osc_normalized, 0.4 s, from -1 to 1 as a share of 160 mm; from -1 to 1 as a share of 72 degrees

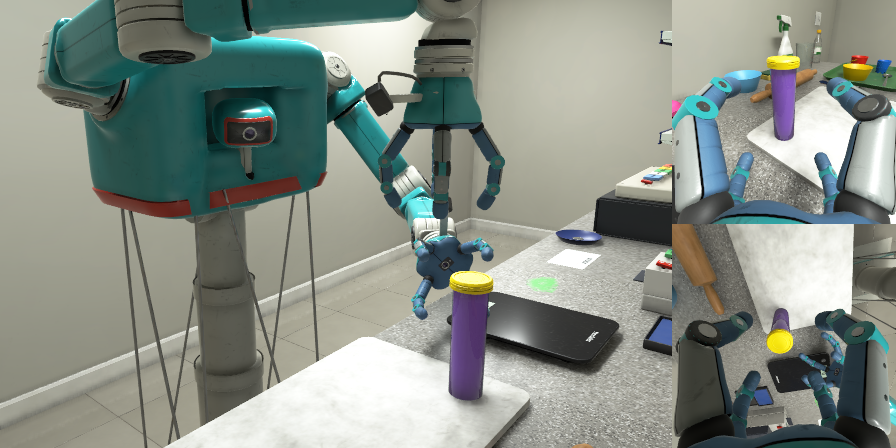R 584 -162 261, 0 0 -100, -53 85 0, 80, tips 0 -47 123, 46 0 123, 0 47 123, -46 0 123. L 536 -28 112, 62 -79 -3, -55 -46 70, 104, tips 0 59 123, 59 0 123, 0 -59 123, -59 0 123. Camera 885 -689 385, -63 74 -25, 76 64 -1

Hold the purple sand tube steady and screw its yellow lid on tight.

done
